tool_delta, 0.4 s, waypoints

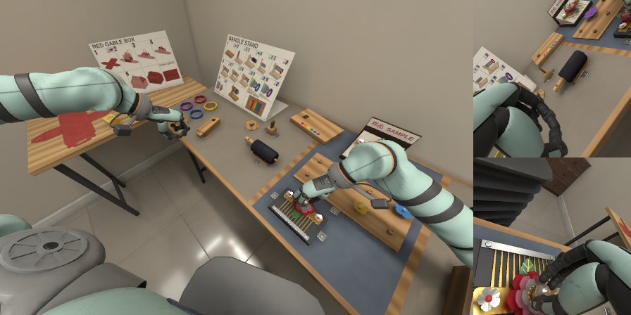R 178 455 183, 0 100 0, -100 0 -4, 15, tips 12 25 105, 20 52 105, 6 54 106. L -189 324 339, 0 100 0, -86 0 -51, 0, tips 15 -33 90, 17 -42 91, 6 -37 57. Base. Camera 1316, -5 79 62, 100 6 0

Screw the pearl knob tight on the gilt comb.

R500499500500500475510t500495499i500506500m500504500 L500501500t501498499i500502498m500500499 B500500500
